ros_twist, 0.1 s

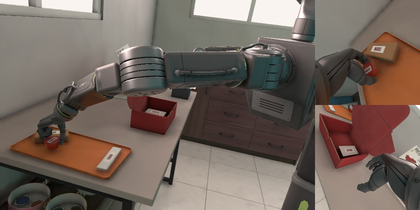R 597 -132 934, 0 0 -100, 52 86 0, 55, tips 13 6 105, 17 73 105, 3 73 105, -10 73 102, -23 73 92. L 551 534 843, 0 0 -100, -87 -49 0, 40, tips 13 -12 104, 20 -64 105, 5 -65 106, -8 -33 52, -17 -33 47. Base. Camera -159 830 1261, 63 -70 -34, -70 -70 12

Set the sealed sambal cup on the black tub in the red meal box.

right_twist: {linear: {x: 0.000, y: 0.000, z: 0.000}, angular: {x: 0.00, y: 0.00, z: 0.00}}
right_gripper: {position: 0.055}
right_thumb: {thumb_x: 0.000, thumb_y: 0.000, thumb_z: 0.000}
right_index: {index_x: 0.000, index_y: 0.000, index_z: 0.000}
right_middle: {middle_x: 0.000, middle_y: 0.000, middle_z: 0.000}
right_ring: {ring_x: 0.000, ring_y: 0.000, ring_z: 0.000}
right_little: {little_x: 0.000, little_y: 0.000, little_z: 0.000}
left_twist: {linear: {x: -0.045, y: -0.083, z: 0.121}, angular: {x: 0.00, y: 0.00, z: -0.17}}
left_gripper: {position: 0.025}
left_thumb: {thumb_x: -0.007, thumb_y: -0.009, thumb_z: -0.004}
left_index: {index_x: 0.000, index_y: 0.000, index_z: 0.000}
left_middle: {middle_x: 0.000, middle_y: 0.000, middle_z: 0.000}
left_ring: {ring_x: -0.010, ring_y: 0.001, ring_z: -0.009}
left_little: {little_x: 0.000, little_y: -0.001, little_z: -0.009}
cmd_vel: {linear: {x: 0.000, y: 0.000}, angular: {z: 0.00}}
